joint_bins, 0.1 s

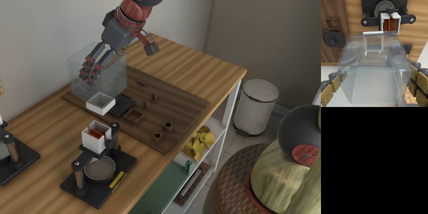R joints -16 -17 30 111 -3 28 5, 534 135 1204, 46 10 -88, -22 97 0, 109. Torso joints 295. Camera -21 565 1674, 48 -59 -65, -74 -67 6

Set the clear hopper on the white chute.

123 124 128 132 125 129 133 192 128
